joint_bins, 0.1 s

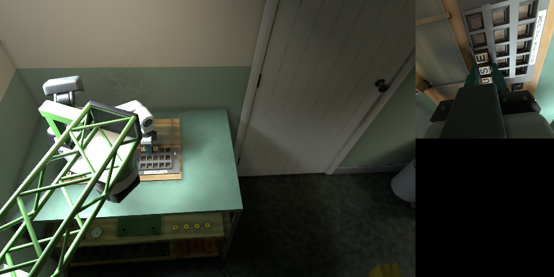R joints -72 75 104 105 -72 -81 31, 717 113 56, -1 0 -100, -92 -38 1, 33. Torso joints 499. Base. Camera -30 -364 1266, 59 14 -79, 31 -95 6

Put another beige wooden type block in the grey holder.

126 131 123 132 125 123 116 89 128 128 128 128
